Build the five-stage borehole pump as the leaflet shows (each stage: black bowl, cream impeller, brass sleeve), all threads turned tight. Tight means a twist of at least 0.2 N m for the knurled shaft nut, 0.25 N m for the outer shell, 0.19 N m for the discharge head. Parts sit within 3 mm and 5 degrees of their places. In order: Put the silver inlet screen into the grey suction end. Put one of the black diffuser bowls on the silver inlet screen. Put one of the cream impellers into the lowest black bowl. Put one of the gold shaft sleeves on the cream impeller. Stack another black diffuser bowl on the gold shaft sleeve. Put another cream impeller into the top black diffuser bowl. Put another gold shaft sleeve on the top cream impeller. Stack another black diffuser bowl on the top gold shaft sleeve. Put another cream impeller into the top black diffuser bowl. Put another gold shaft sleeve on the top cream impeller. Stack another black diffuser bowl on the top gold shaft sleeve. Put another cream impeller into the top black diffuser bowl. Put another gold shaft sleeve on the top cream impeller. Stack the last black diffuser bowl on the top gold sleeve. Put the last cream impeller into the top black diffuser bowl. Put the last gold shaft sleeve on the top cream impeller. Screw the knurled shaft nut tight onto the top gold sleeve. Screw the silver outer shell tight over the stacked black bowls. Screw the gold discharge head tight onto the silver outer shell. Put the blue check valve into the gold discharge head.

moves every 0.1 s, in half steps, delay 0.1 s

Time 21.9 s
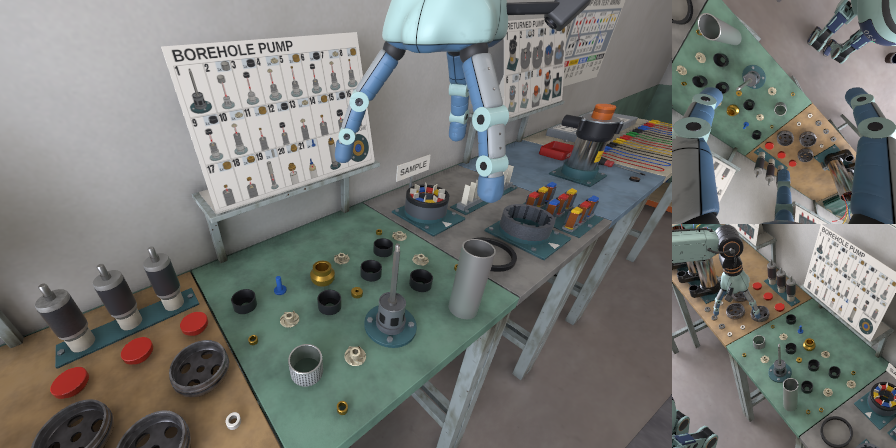C533 R525533325499600500440499420142t500418647i571541647m429541647e553468243

hold
B501498498
B503494494
B506489489
B509483484
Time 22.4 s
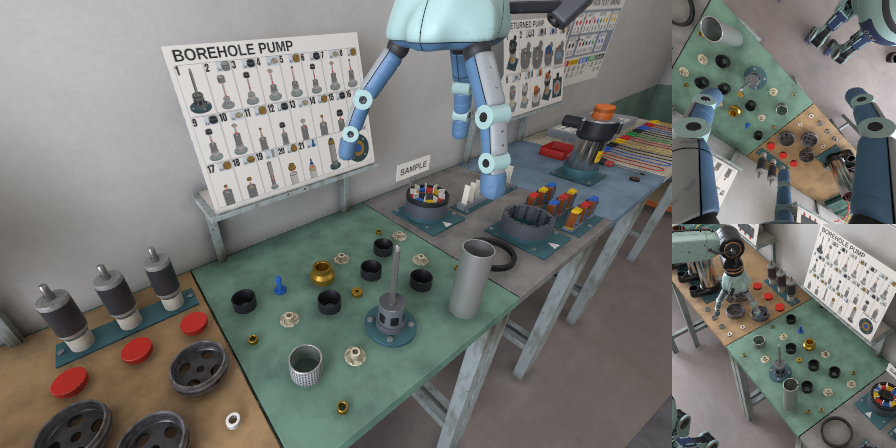C533 R526532327499600500439499421142t500418647i571541647m429541647e554468244

B512477478
B515473474
B516469471
B517466468
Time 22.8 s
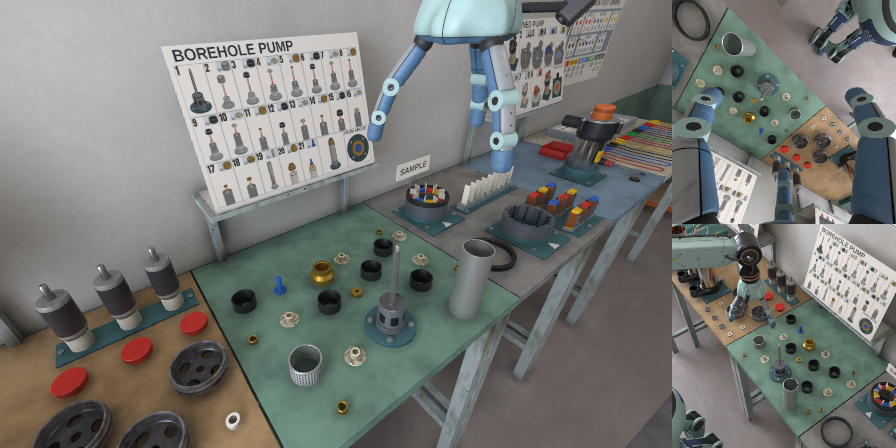C533 R535533341499600500433499426142t500418647i571541647m429541647e557468255

B518466467
B518465466
B519464465
B518466468
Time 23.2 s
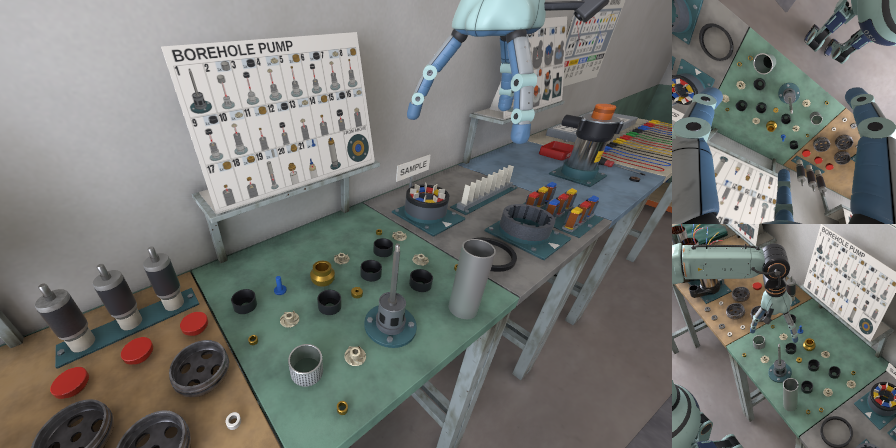C533 R551533361499600500426499433142t500418647i571541647m429541647e563468273

B516469470
B515471472
B513475475
B511480480
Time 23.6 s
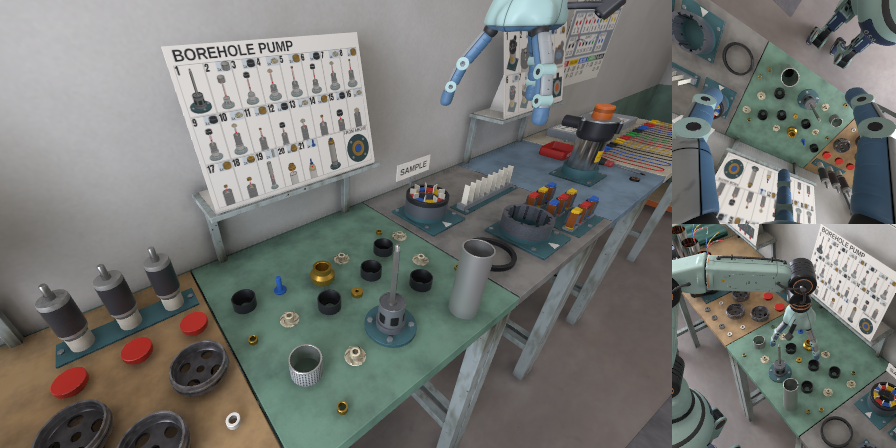C533 R568533378499600500419499441142t500418647i571541647m429541647e572468291

B508485486
B505490491
B502496496
hold
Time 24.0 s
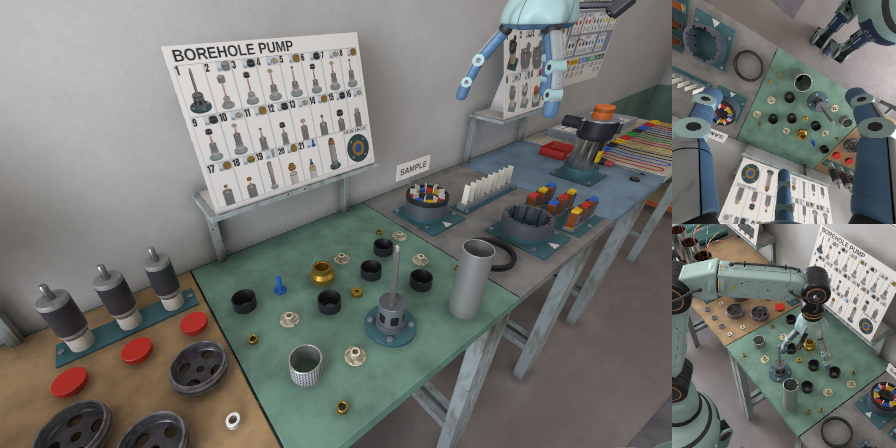C533 R574533384499600500418499443142t500418647i571541647m429541647e575468296

hold
hold
hold
hold
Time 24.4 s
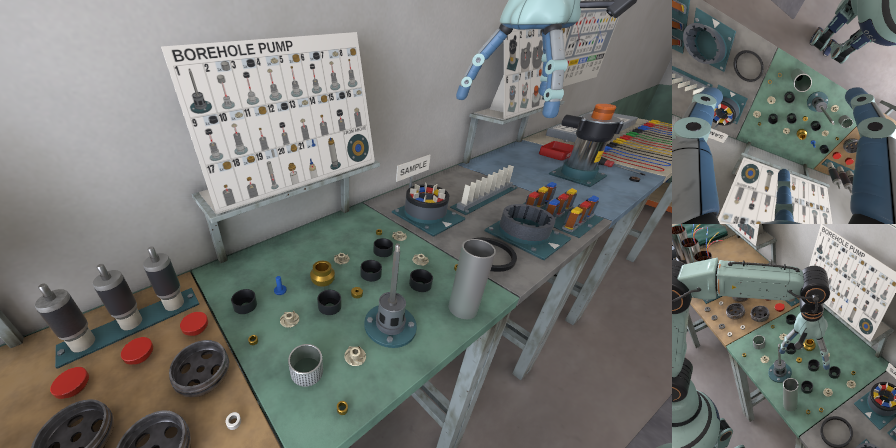C533 R573533383499600500418499443142t500418647i571541647m429541647e575468296

hold
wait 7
Rt500504500i498499499m502499499
Rt500505501i492496502m508496502
Rt500527507i491495502m509495502
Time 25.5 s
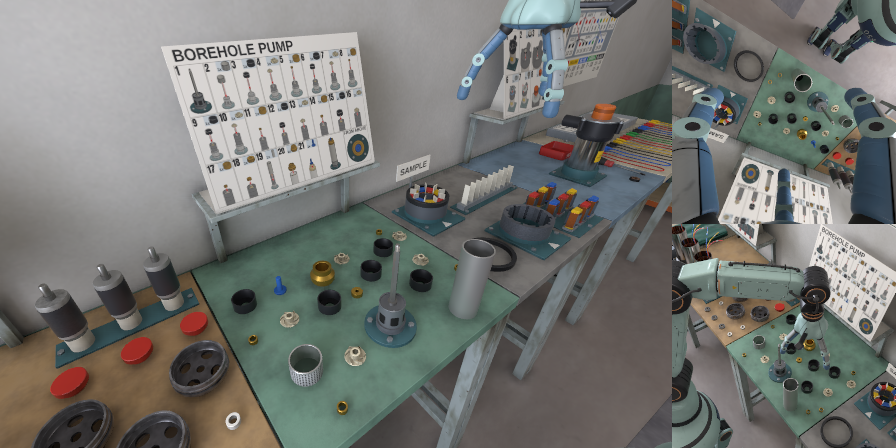C533 R573533383499600500418499443142t500421647i569540647m431540647e575468296

Rt500527506i490494502m510494502
Rt500527504i492495501m508495501
Rt500522501i493496500m507496500
Rt500518500i493496500m507496500
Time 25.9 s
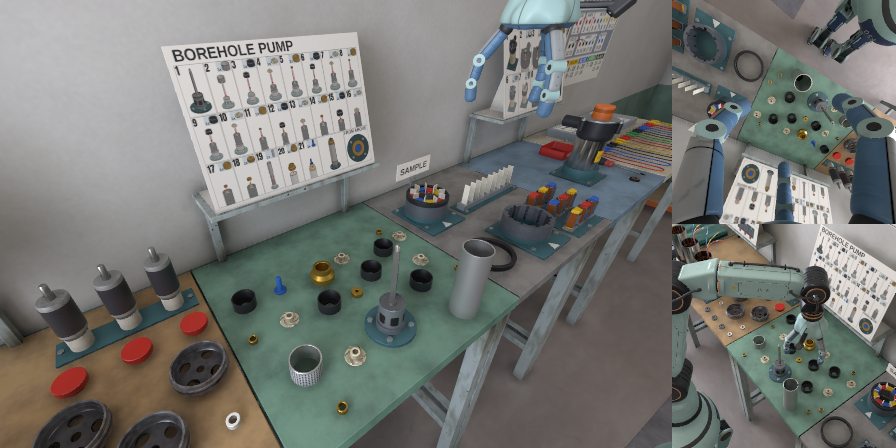C533 R573533383499600500418499443106t500451653i558533649m442533649e575468296

Rt500514498i494496499m506496499
Rt500509497i494496499m506496499
Rt500508497i494497499m506497499
Rt500509495i495497498m505497498
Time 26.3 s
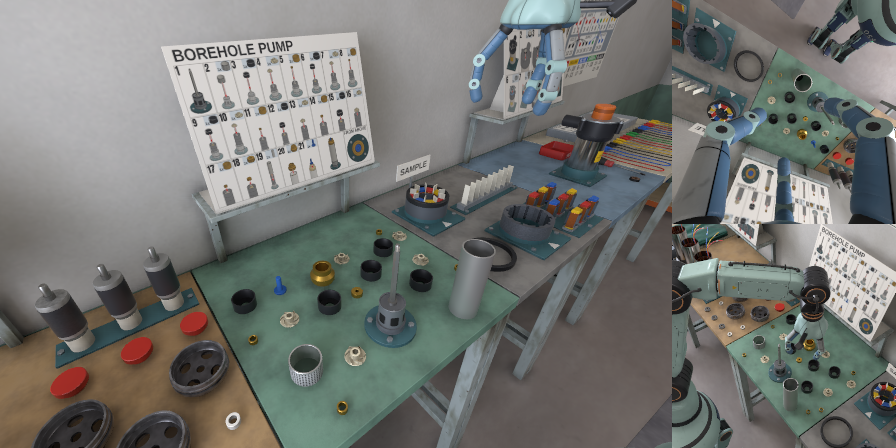C533 R573533383499600500418499443080t500470651i549528648m451528648e575468296

Ri496498499m504498499
R496498498
R482494490
R464494479498500502500
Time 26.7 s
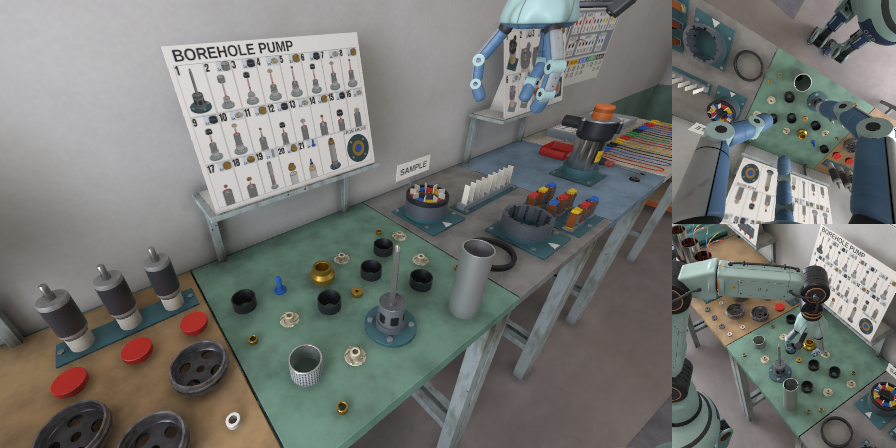C533 R572532383499600500418499443070t500477647i546526647m454526647e575468296

R443512467498500504500
R429534461498500506500
R425548459496500506500
R423554459494500506500
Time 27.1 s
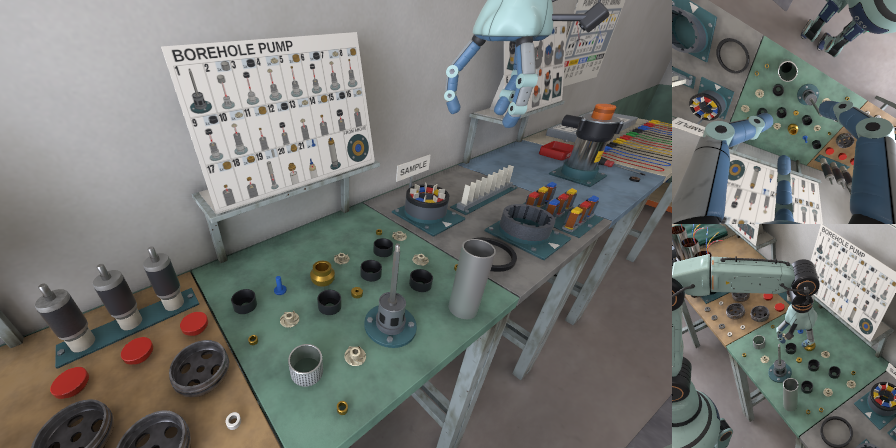C533 R557538374496600498418496443069t500477647i546526647m454526647e573466290

R425558461494500508500
R429560461494500510500
R431562461494500510500
R429564461494500510500
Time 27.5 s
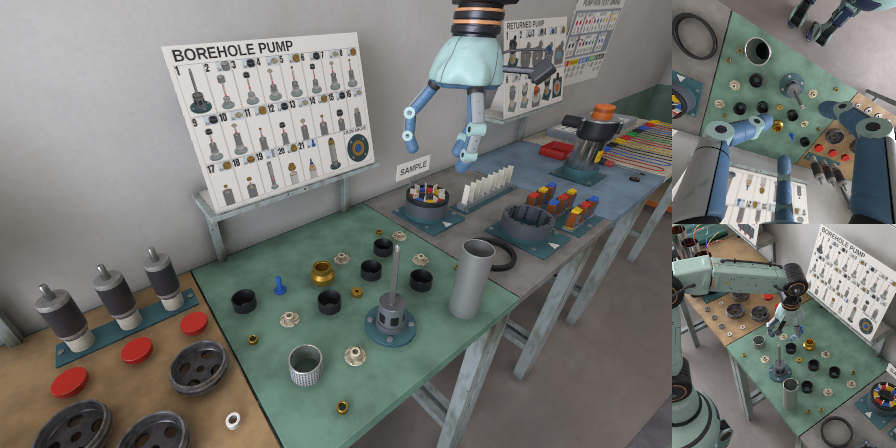C533 R542550366491599494418489444069t500477647i545526647m454526647e573466289

R429564463494500510500
R429568463494500510500
R433568465494500510500
R435570465494498510500
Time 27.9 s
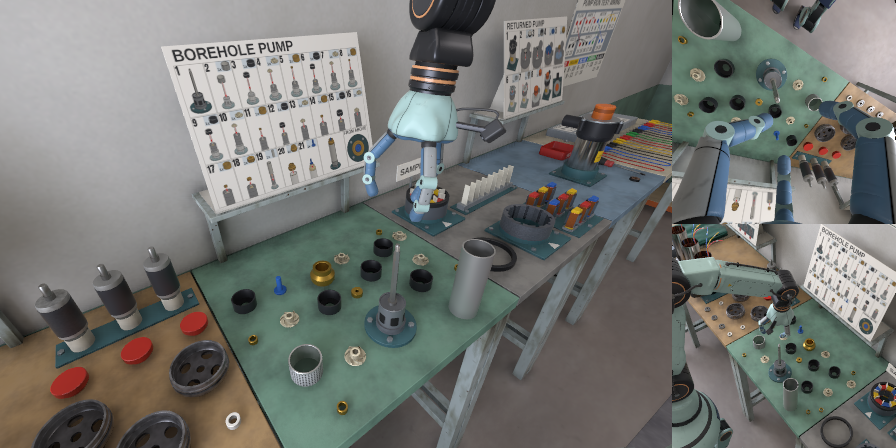C533 R527565357485598489419482444069t500477647i545526647m455526647e570467291

R437572465494500510500
R435574465494500510500
R437574467494500510500
R437578469494500510500
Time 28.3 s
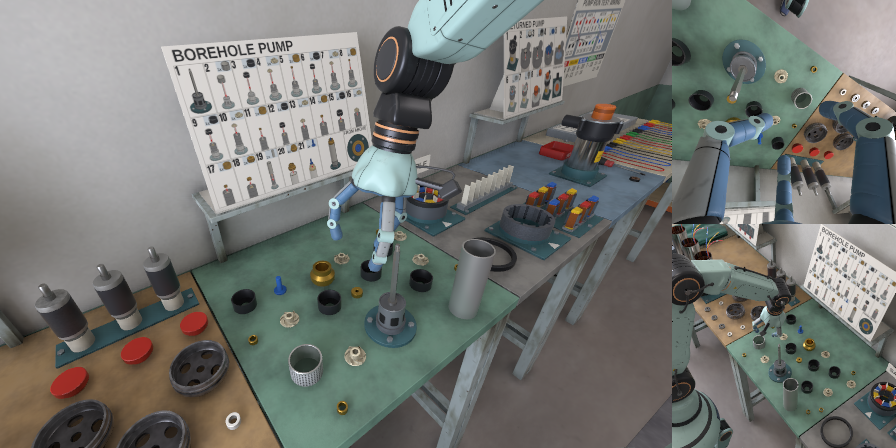C533 R510583348478596484421473445069t500477647i545526647m455526647e563471300

R442578471494500510500
R444582471494500510500
R448586473496500508500
R454588477496500508500
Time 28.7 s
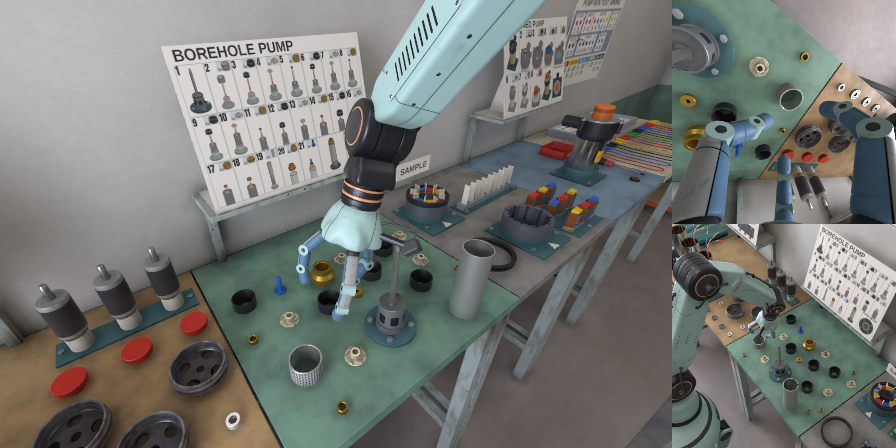C533 R499599342473594481422467446069t500477647i545526647m455526647e556475307

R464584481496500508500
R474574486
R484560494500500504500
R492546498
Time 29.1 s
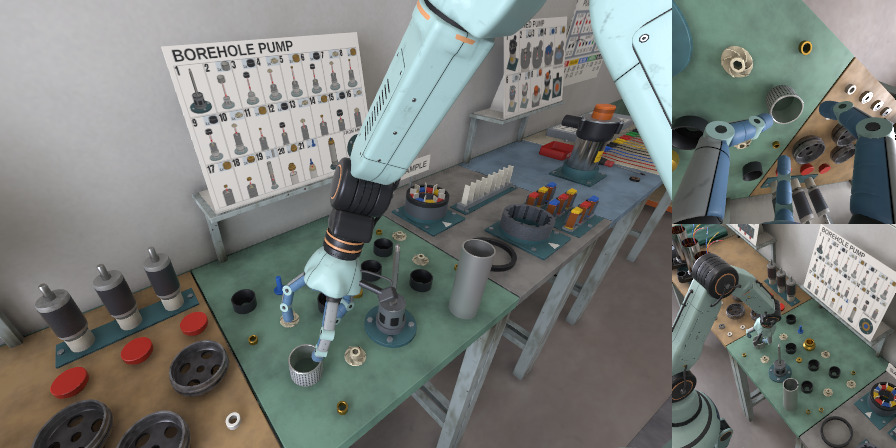C533 R492616338470593478424463447069t500477647i545526647m455526647e545484316

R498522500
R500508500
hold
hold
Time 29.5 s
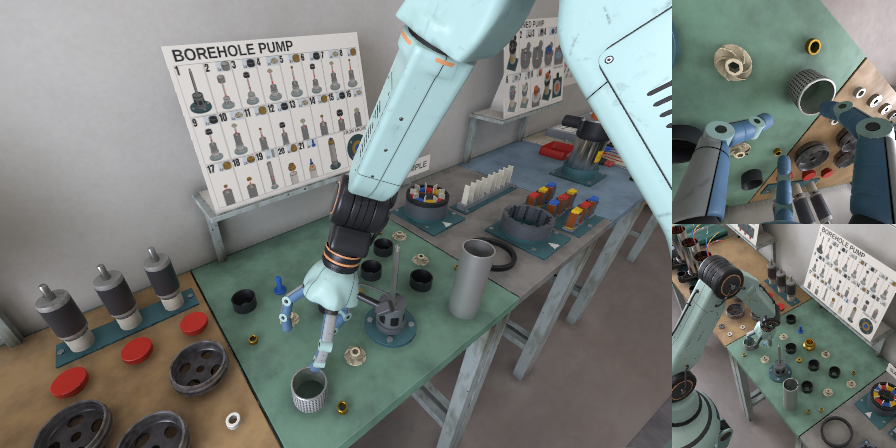C533 R491620338469593479424463447069t500477647i545526647m455526647e542487319

hold
R500482494500494500500
R502470488500488500500
R502486484500480500500
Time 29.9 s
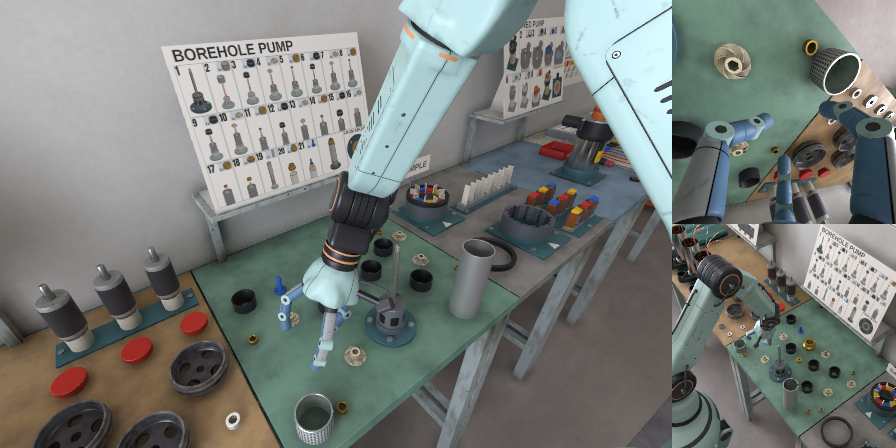C533 R491618337470593478426463444069t500477647i545526647m455526647e542487318

R502508482498474500500
R500522486498482500500
R500524490500494500500
R502514494
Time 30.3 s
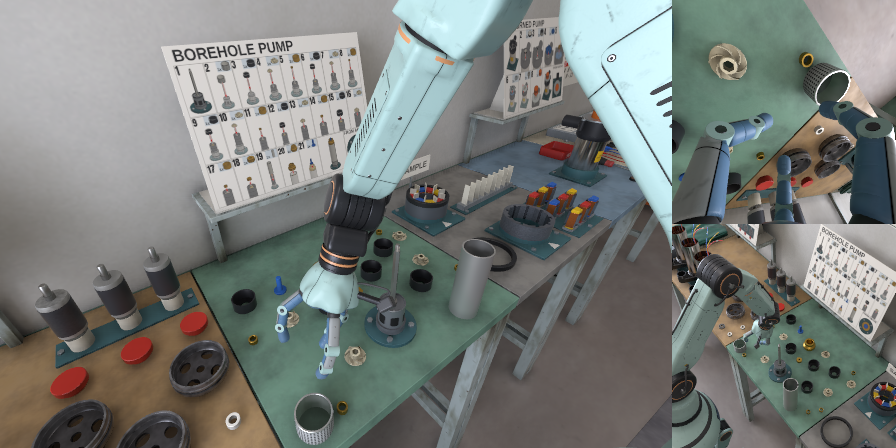C533 R492620334473593473434462435069t500477647i545526647m455526647e541487318

hold
hold
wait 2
R502480486500492500500
R504462470500484500500
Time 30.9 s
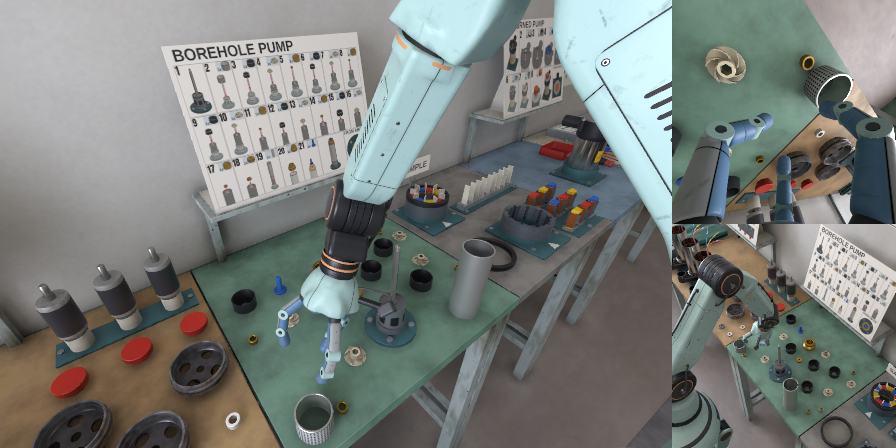C533 R492621333473593474434462435069t500477647i545526647m455526647e541488318

R505466458500474500500
R507486450500468500500
R505506448500466500500
R505518452500468500500
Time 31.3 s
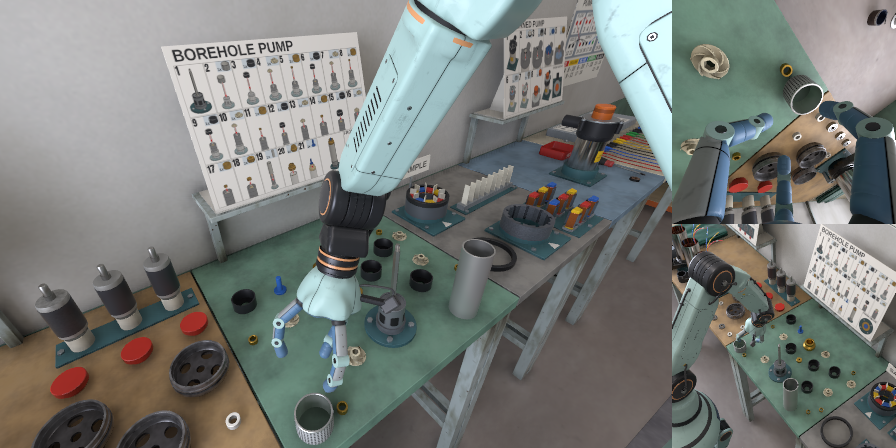C533 R493615324478593469447462424069t500477647i545526647m455526647e543483312

R503528466498478498500
R502530484498490498500
R502520494500498500500
hold
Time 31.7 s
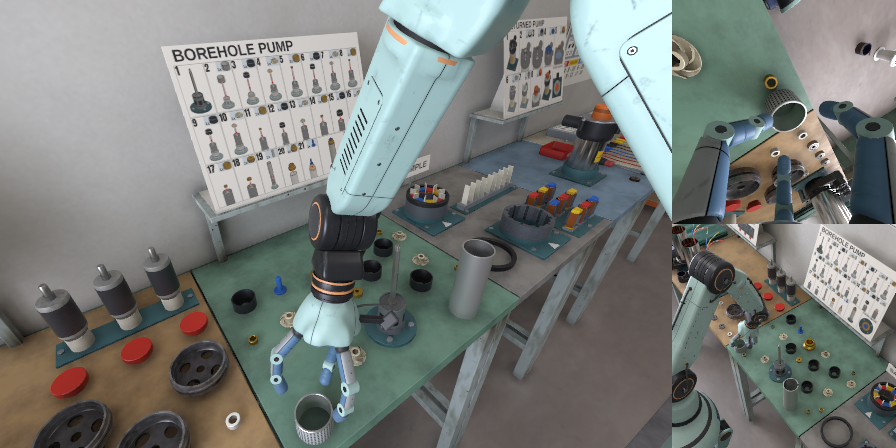C533 R494620317484593466460462416069t500477647i545526647m455526647e538486313

R500500500
hold
hold
hold
R500522500
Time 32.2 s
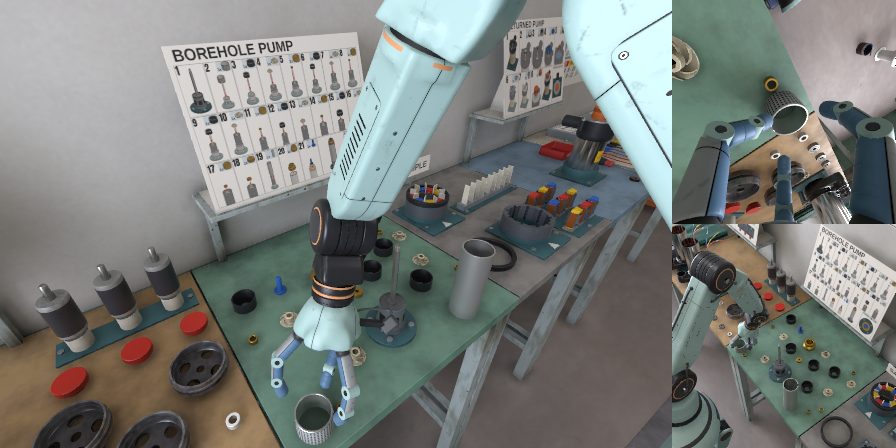C533 R494621317484593466460463416069t500477647i545526647m455526647e538486313

R500542500
R498542502
R498532502
R500516500
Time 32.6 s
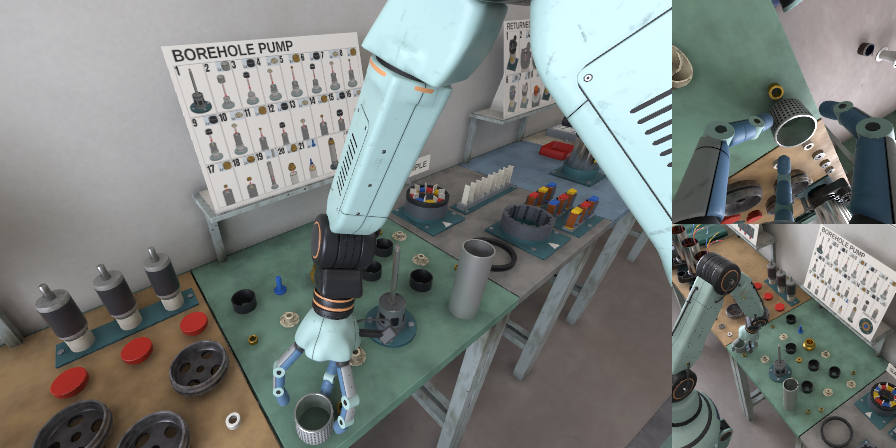C533 R494628317484593466460462416069t500477647i545526647m455526647e534491316

hold
hold
hold
Ri492495500m508495500
Ri489493500m511493500
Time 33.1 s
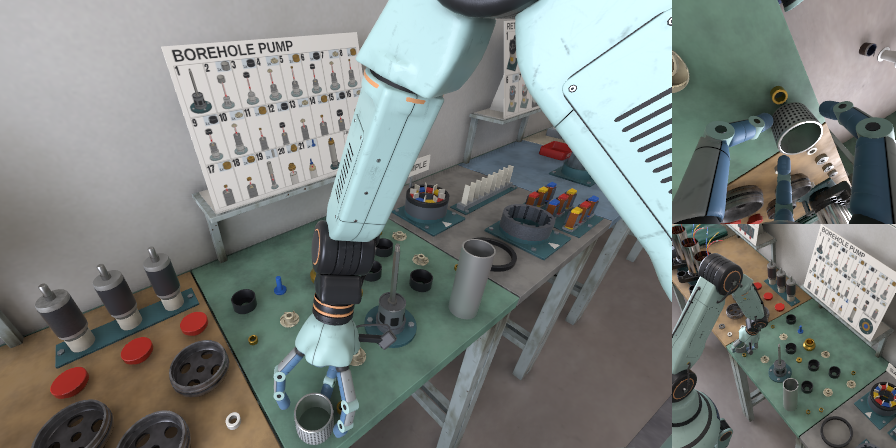C533 R494630317484593466460463416069t500477647i545526647m455526647e533492317

Ri490494500m510494500
hold
hold
Ri497499500m503499500
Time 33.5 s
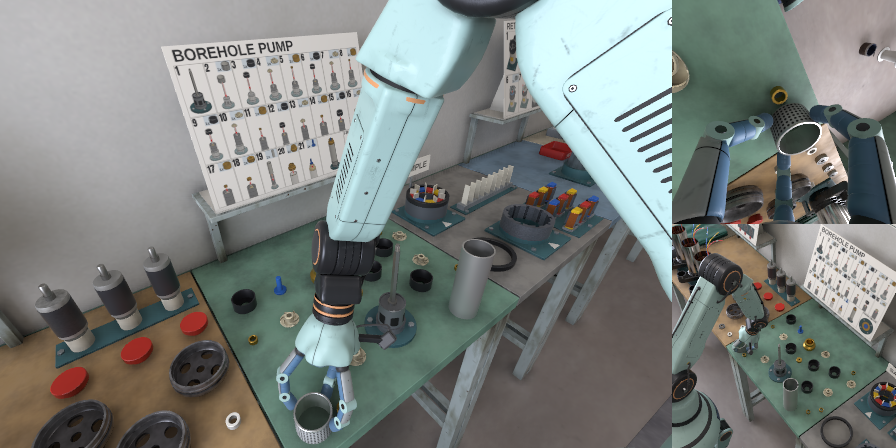C533 R494630317484593466460463416054t500477647i535520647m465520647e533492317

Ri495499499m504499499
Ri494498499m505499499
Ri493498499m506499499
Ri492498499m507499499
Rm508499499
hold
R500498500
R502482500
R504462504
R508442512
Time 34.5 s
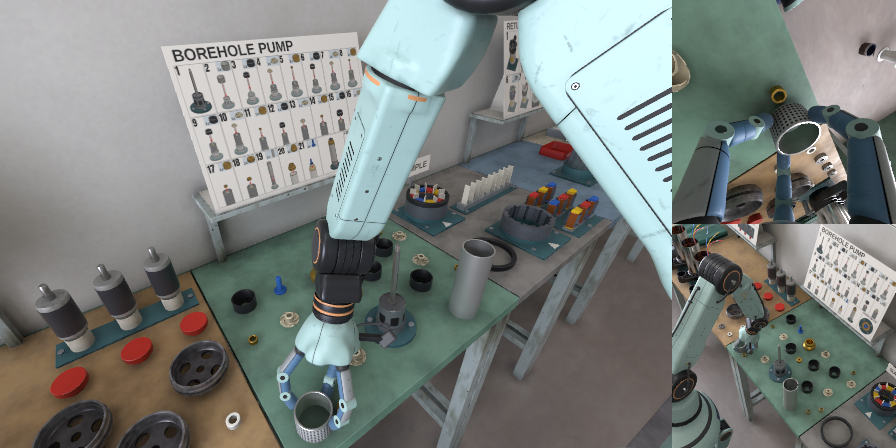C533 R494628317484593466460463416052t500477647i535519647m465520647e534491316

R516426522
R527416536
R535416545
R541418553
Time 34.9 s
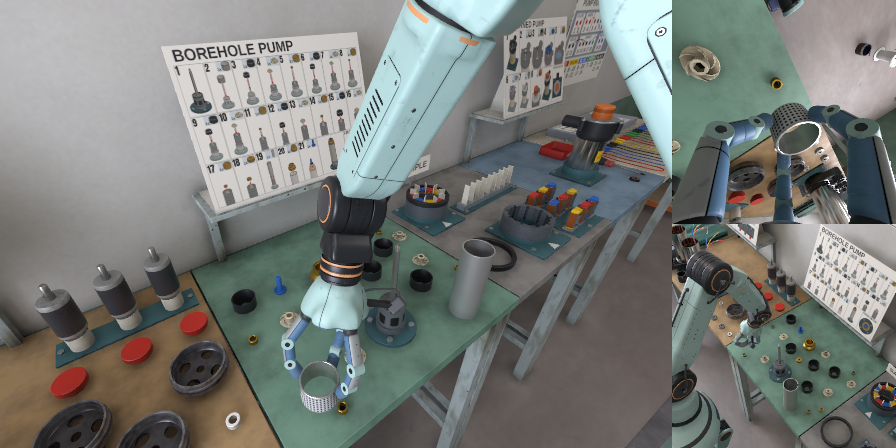C533 R498613322484593466460463416052t500477647i535519647m465520647e544482311

R545420559
R547424563
R549428565
R549432565
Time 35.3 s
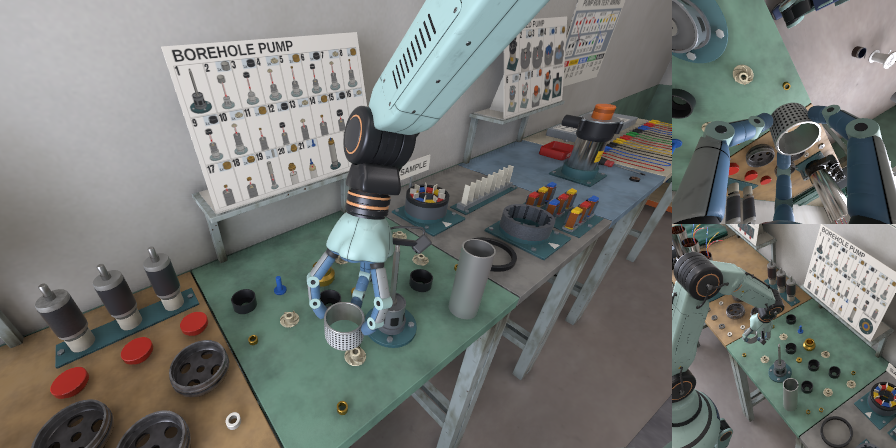C533 R507595334483593466460462416052t500477647i535519647m465520647e556475307

R549436569
R551438571
R553442571
R551454567
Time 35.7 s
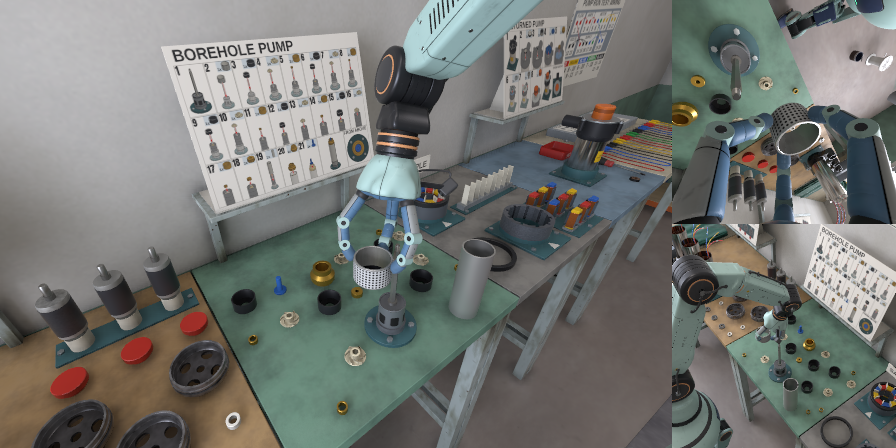C533 R519580349483593466460462416052t500477647i535519647m465520647e562473306

R543468559500500498500
R531488544
R520504530
R510508514
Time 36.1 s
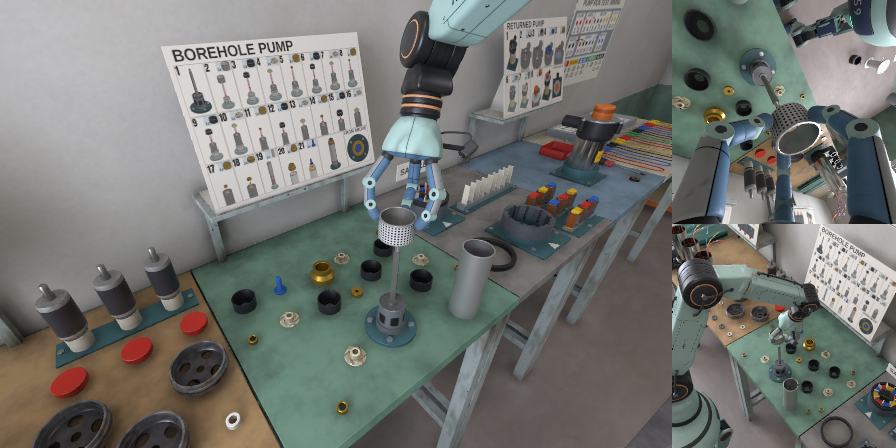C533 R528573362484593466460462416052t500477647i535519647m465520647e564474310

hold
hold
hold
hold
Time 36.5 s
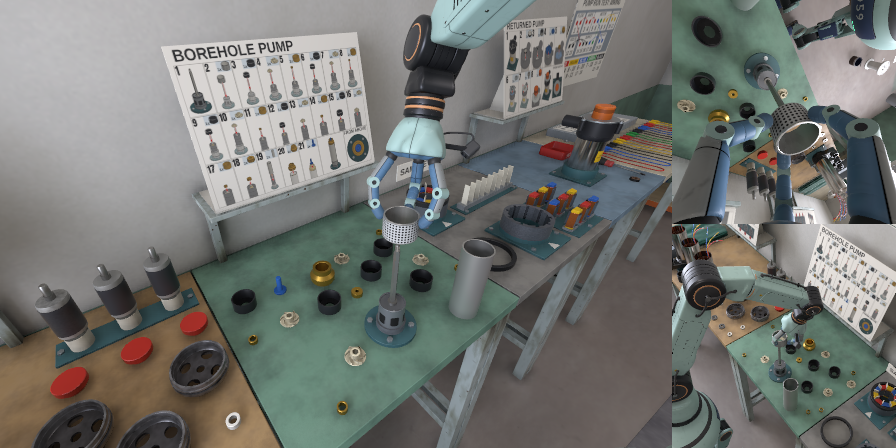C533 R530574364484593466460462416052t500477647i535519647m465520647e564475312

R498522498
R496548496
R496568498
R498584498
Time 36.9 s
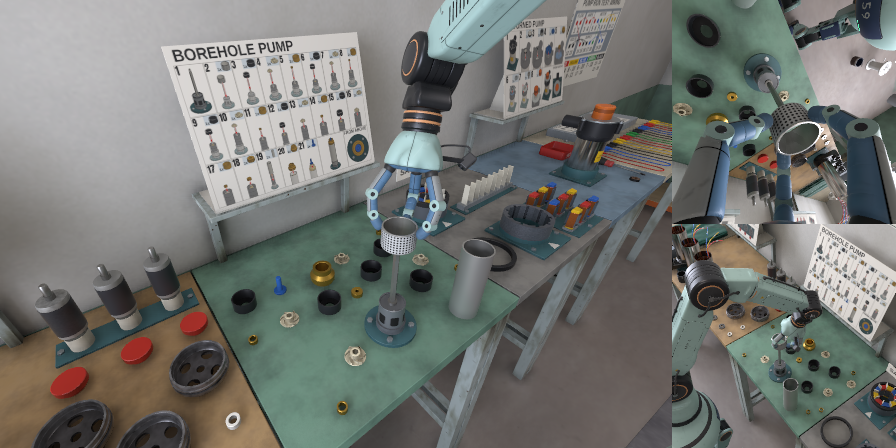C533 R529581363484593466460462416052t500477647i535519647m465520647e564476314

R498592498
R500596500
R500590500
R500580500
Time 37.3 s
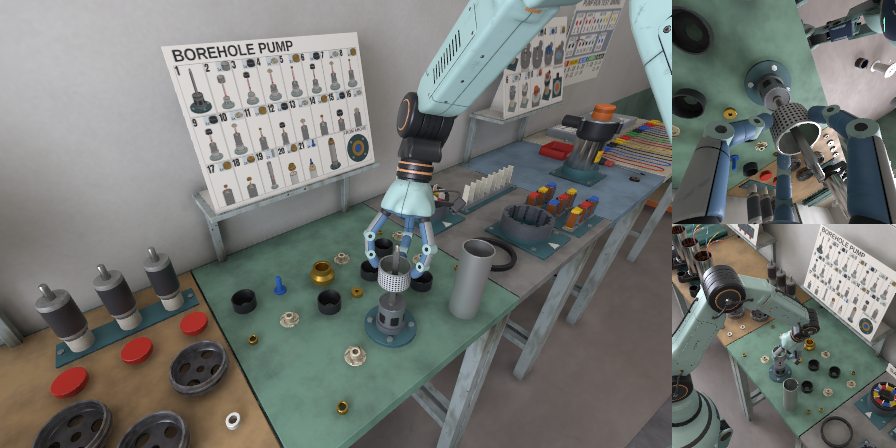C533 R529602363484592465460462417052t500477647i535519647m465520647e560483323

R500562500
R500546500500500502500
R500548500
R500554500
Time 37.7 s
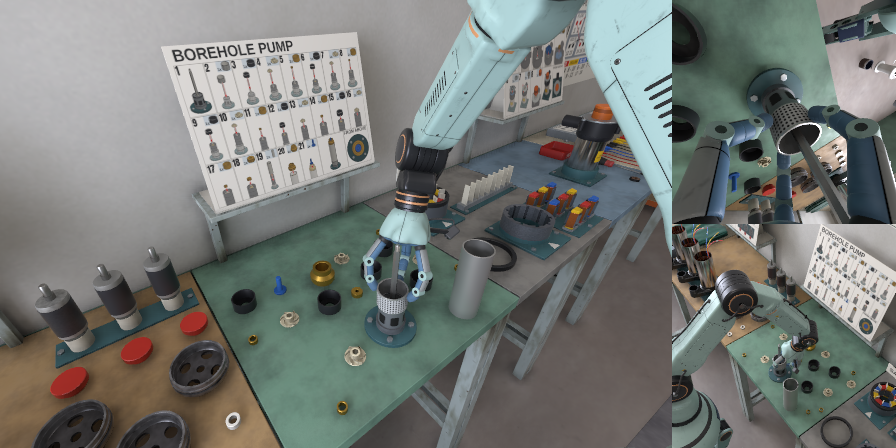C533 R529615363483592465460462417052t500477647i535519647m465519647e557489331

R500548500502500500500
R500536500
R500518500
R500504500
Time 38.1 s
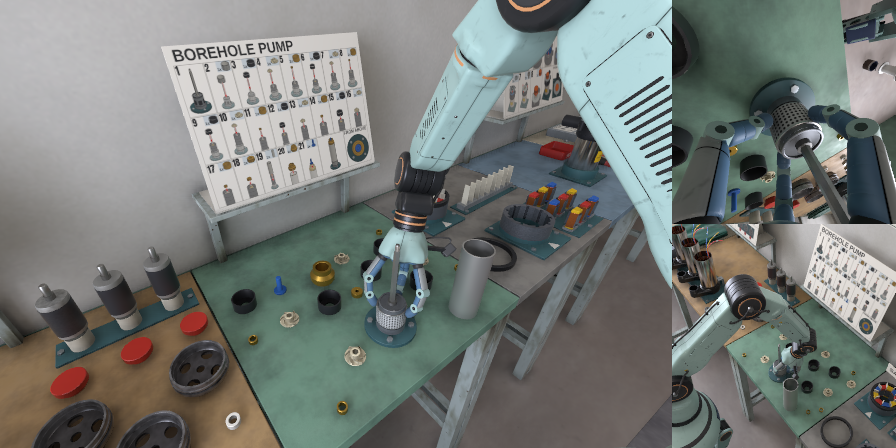C533 R529625363483593466461462416052t500477647i535519647m466520647e555495336

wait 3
Ri510506500m490506500
Ri515508500m486508500
Ri515509500m485509500
Ri505503499m495503499
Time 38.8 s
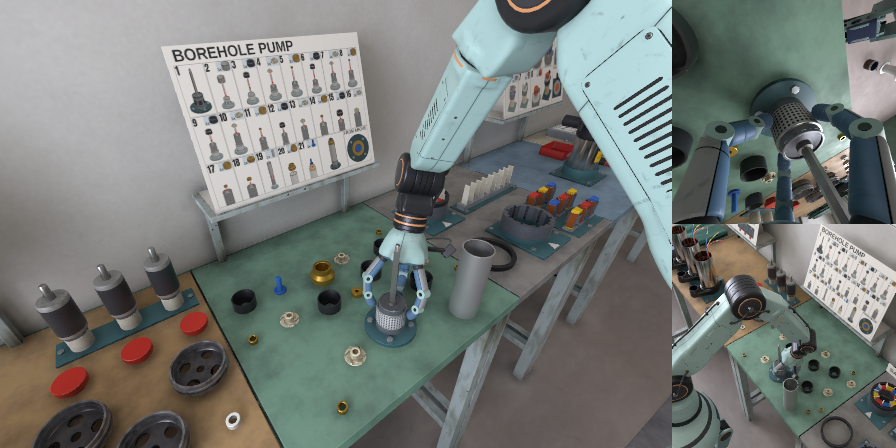C533 R529625363483593466460462416067t500477647i545525647m457525647e555495336

Ri497499500m502498500
Ri494497500m505497500
Ri495498500
hold
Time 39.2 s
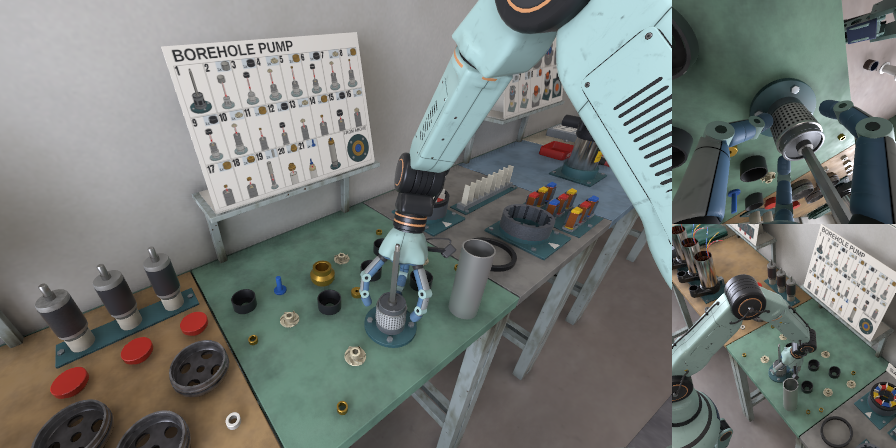C533 R529625363483593466460462416068t500477647i545525647m455526647e555495336

hold
hold
R504480512
R510462524
R514462530
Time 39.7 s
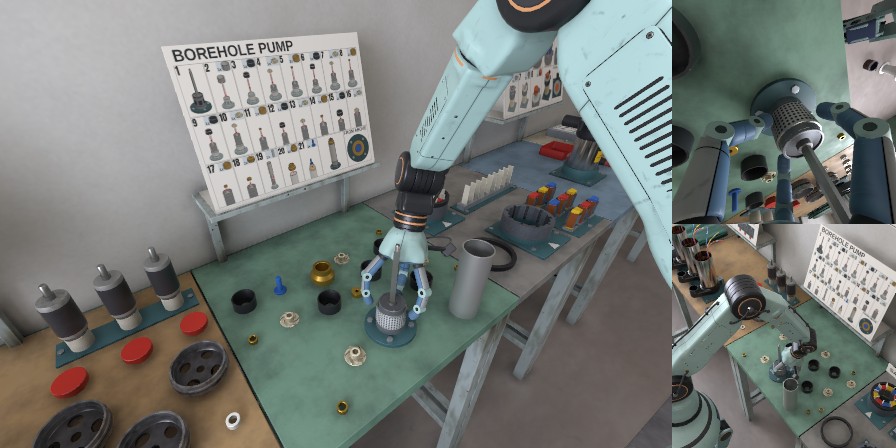C533 R529623364483593466460462416065t500477647i543524647m457525647e556494336

R511468538
R499468554
R481470562
R445482549
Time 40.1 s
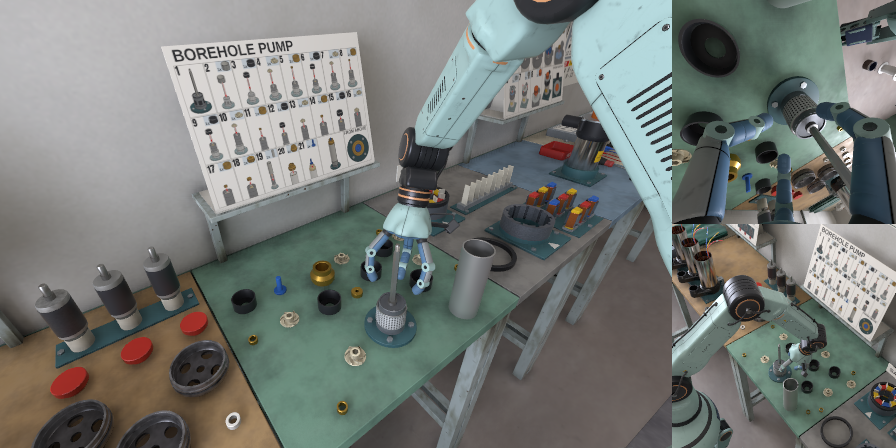C533 R530614375483593466461462416065t500477647i543524647m457525647e558495337

R412496525
R400510504
R404520490500500500500
R416530483
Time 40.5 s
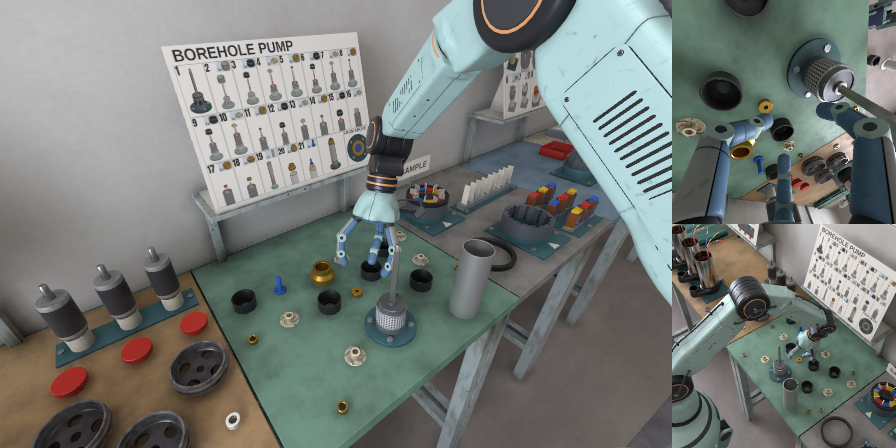C533 R514613380484593466461462416065t500477647i543524647m457525647e551500339

R432536483
R458534489
R476530494
R492518496
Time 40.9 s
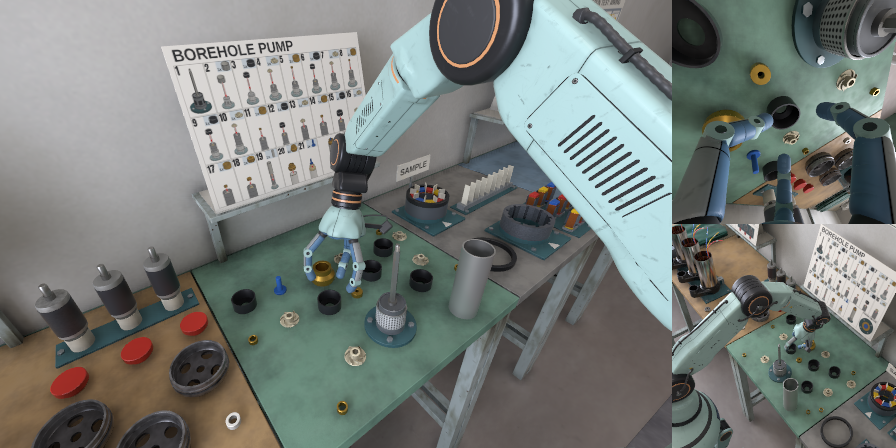C533 R499621376484593466461462416065t500477647i543524647m457525647e542507339

R498506498
hold
hold
hold
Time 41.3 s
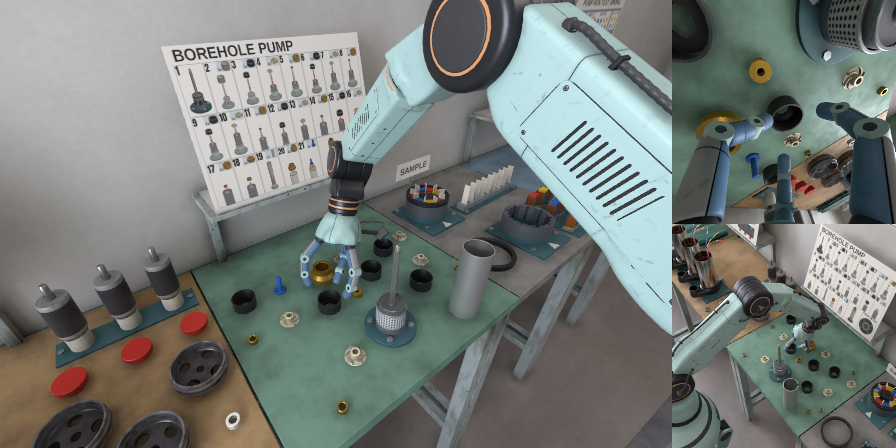C533 R498623376484593466461462416065t500477647i543524647m457525647e541508340

R502522500
R502542502
R500542502
R500530500
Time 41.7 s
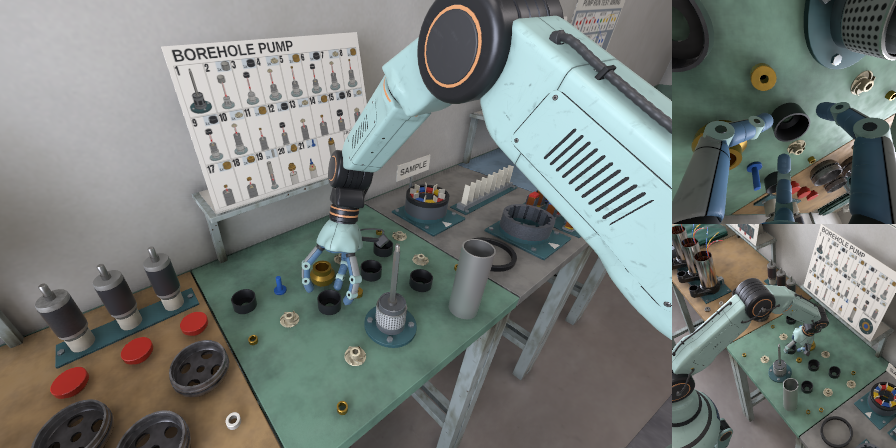C533 R499629376484592466461462416065t500477647i543524647m457525647e541511341

R500516500
R500504500
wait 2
Ri492495500m509495500
Ri487492500m513492500
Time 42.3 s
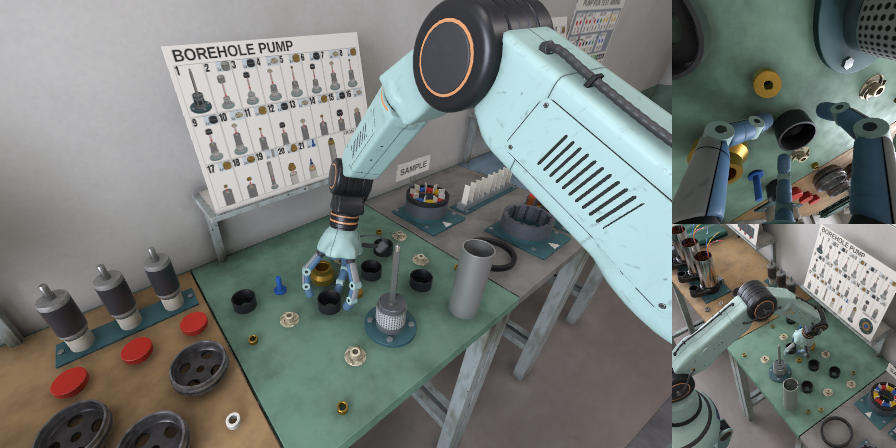C533 R498632376484593466461462416065t500477647i542524647m457525647e540513343

Ri488493500m512493500
hold
Rm504498500
Ri494498499m506497499
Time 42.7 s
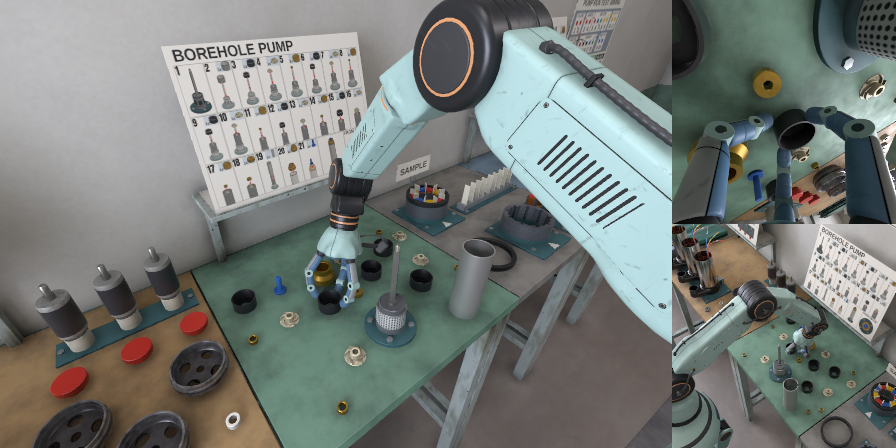C533 R498632376484593466461462416048t500477647i532518647m468518647e540513343

Ri492498498m508497498
Ri490497498m510497498
Ri489497497m512497497
Ri487497497m513498497
Ri486498496m514498496
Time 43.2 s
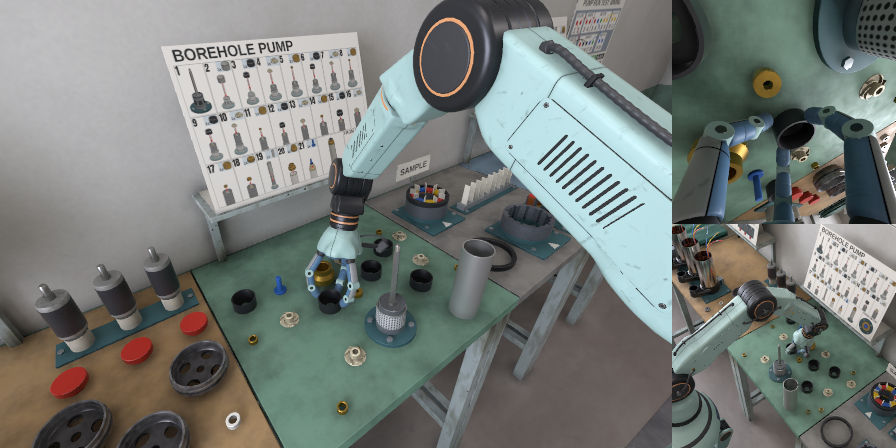C533 R498632376484593466461462416046t500477647i531517647m469516647e540513343

hold
R500498500
R500482500
R502464500
R504442498
R508424496
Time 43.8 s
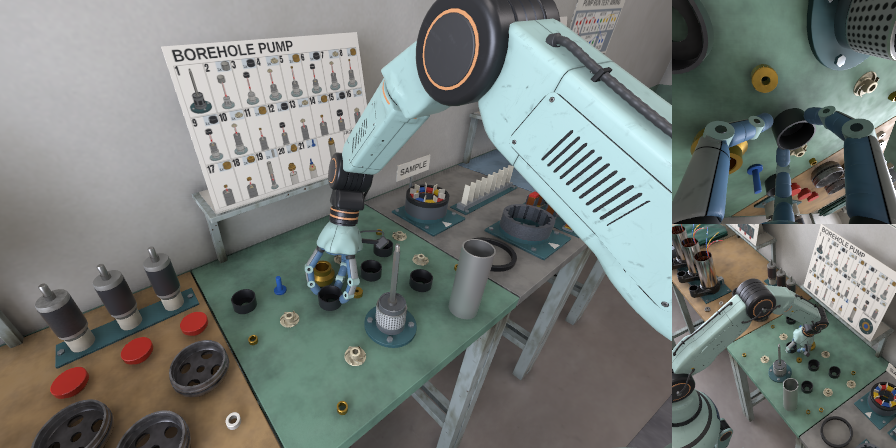C533 R499628376484593466461462416046t500477647i531517647m469516647e541510341

R518410494
R526404490
R532402485
R538406483
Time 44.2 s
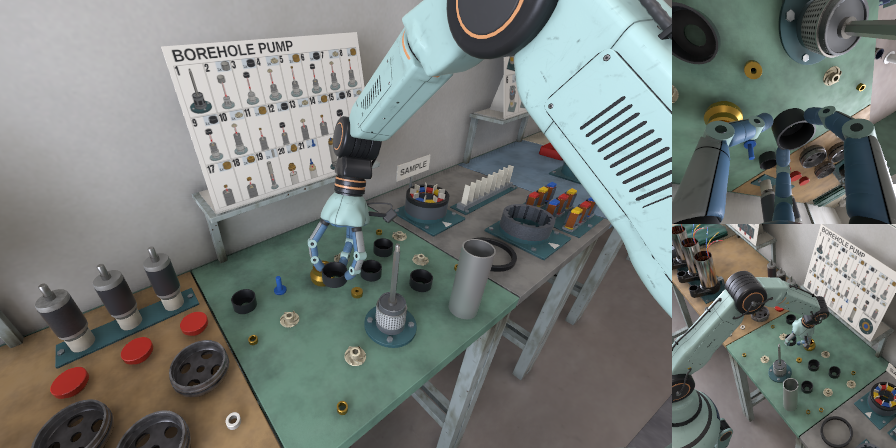C533 R502609375483593466461462416046t500477647i531517647m469516647e546498334

R546410481
R554410477
R560418475498500498500
R564424473
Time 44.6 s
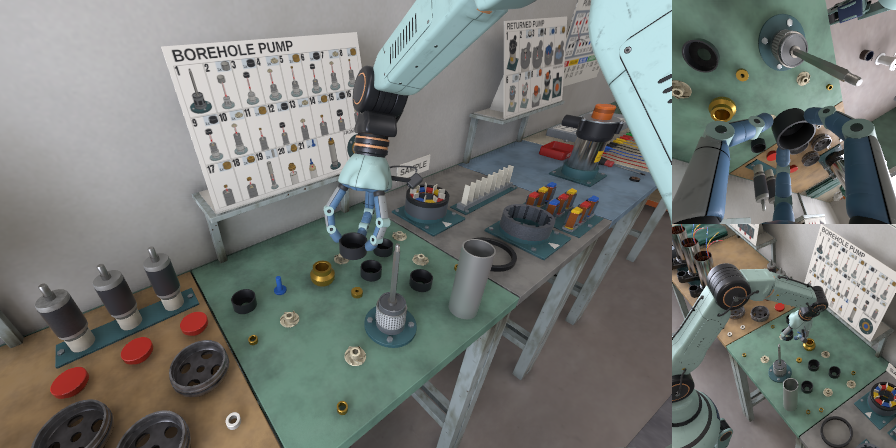C533 R512588370483593466461463416046t500477647i531517647m469516647e555485324

R562438473
R558456475
R544484483
R528506490
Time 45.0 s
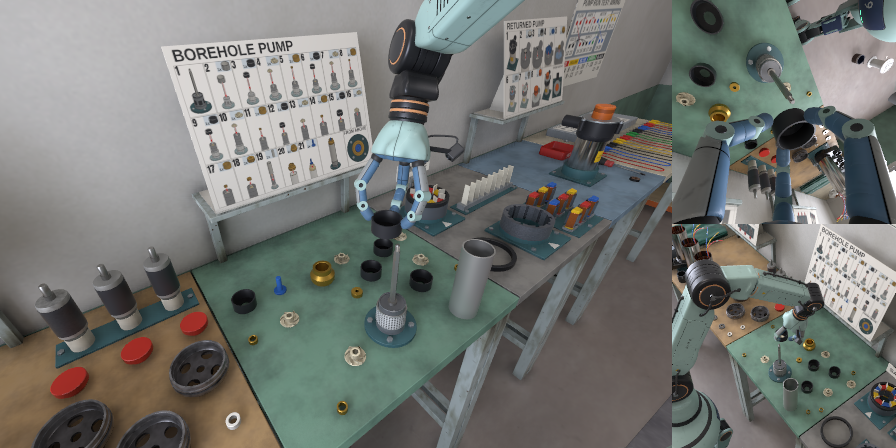C533 R527574364483593466460463416046t500477647i531517647m470516647e564475312

R512510496
hold
hold
R500500500
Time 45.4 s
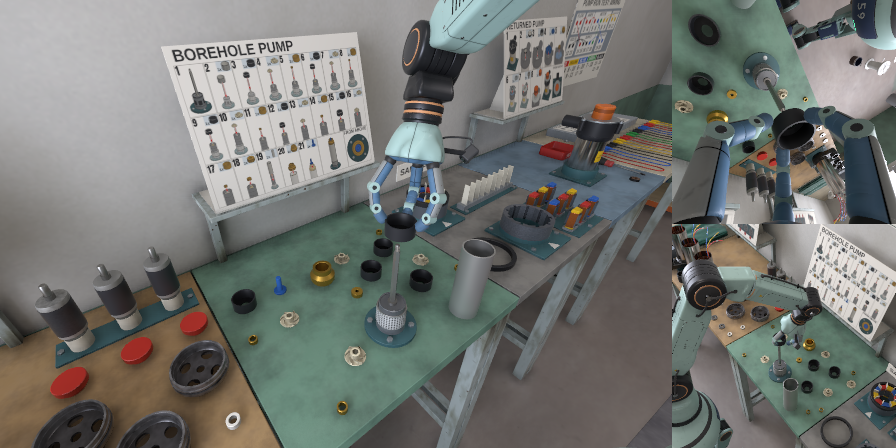C533 R529575363484593466460462416046t500477647i531517647m470516647e564475312

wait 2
R500522498
R500548498
R498570498498500502500
R498586500
